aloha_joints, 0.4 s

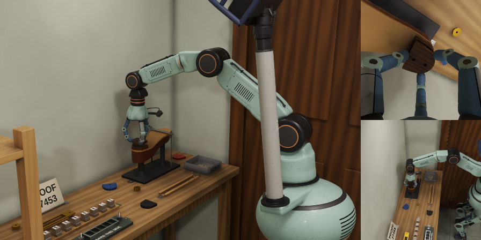R joints -13 41 64 -2 67 -82, 598 141 175, 0 1 -100, -9 100 1, 48, tips 0 -32 146, 28 17 146, -28 16 146. Torso joints 265. Camera -816 1439 827, 64 -71 -29, -74 -67 0
[-0.226, 0.713, 1.116, -0.028, 1.163, -1.426, 0.34, 0.000, -0.032, 0.146, 0.028, 0.017, 0.146, -0.028, 0.016, 0.146, 0.265]

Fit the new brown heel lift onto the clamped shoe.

[-0.225, 0.726, 1.129, -0.029, 1.137, -1.426, 0.24, 0.000, -0.026, 0.145, 0.022, 0.013, 0.145, -0.021, 0.013, 0.145, 0.265]
